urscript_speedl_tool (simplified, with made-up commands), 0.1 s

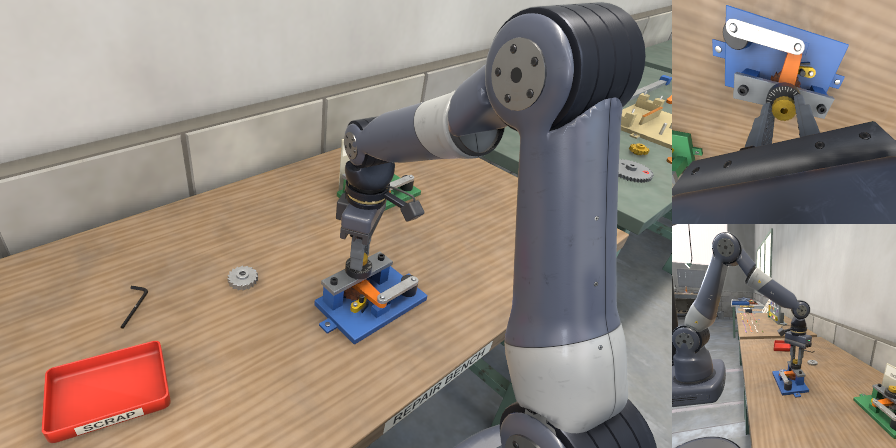R 72 544 643, 0 100 0, -34 0 -94, 29. Base. Camera 641, 3 59 80, 100 -5 0

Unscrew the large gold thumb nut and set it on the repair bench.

speedl(in_tool([0.000, 0.000, 0.000, 0.00, 0.00, -1.99]), a=5)
rq_move(255)
set_base([0.000, 0.000, 0.00])
